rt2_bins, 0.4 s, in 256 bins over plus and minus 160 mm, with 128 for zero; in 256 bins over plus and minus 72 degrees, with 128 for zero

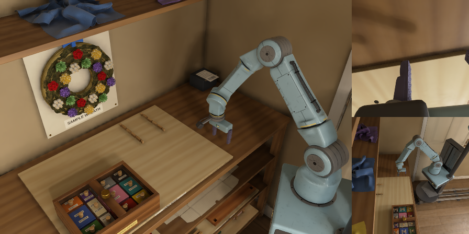R 497 -180 52, -1 0 -100, -90 43 1, 72. Camera 244 956 1015, 29 -74 -60, -93 -37 0

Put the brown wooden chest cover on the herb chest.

0 106 125 196 128 128 128 0
